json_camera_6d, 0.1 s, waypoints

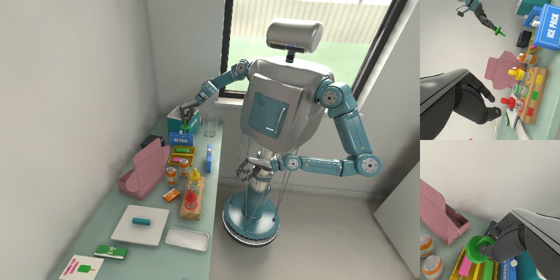R -137 -103 1101, -14 96 25, -96 -19 19, 0, tips 17 35 124, 17 55 125, 7 45 63. L 142 166 875, -66 74 14, 73 68 -8, 6, tips 15 -32 124, 16 -62 125, 6 -44 74. Base. Camera 837, 4 -82 -57
{"right": {"position": [-0.137, -0.103, 1.101], "rotation": [-0.224, 0.212, -0.951, -0.965, -0.187, 0.185], "gripper": 0.000, "thumb": [0.017, 0.035, 0.124], "index": [0.017, 0.055, 0.125], "middle": [0.007, 0.045, 0.063]}, "left": {"position": [0.142, 0.166, 0.875], "rotation": [0.152, -0.050, 0.987, 0.733, 0.675, -0.079], "gripper": 0.006, "thumb": [0.015, -0.032, 0.124], "index": [0.016, -0.062, 0.125], "middle": [0.006, -0.044, 0.074]}, "base": [0.000, 0.000, 0.000]}

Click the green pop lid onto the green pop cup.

{"right": {"position": [-0.126, -0.072, 1.056], "rotation": [-0.080, 0.258, -0.963, -0.993, -0.104, 0.055], "gripper": 0.001, "thumb": [0.021, 0.064, 0.112], "index": [0.021, 0.029, 0.112], "middle": [0.007, 0.045, 0.063]}, "left": {"position": [0.142, 0.166, 0.876], "rotation": [0.156, -0.047, 0.987, 0.737, 0.671, -0.085], "gripper": 0.007, "thumb": [0.015, -0.031, 0.125], "index": [0.016, -0.062, 0.125], "middle": [0.006, -0.043, 0.074]}, "base": [0.000, 0.000, 0.000]}
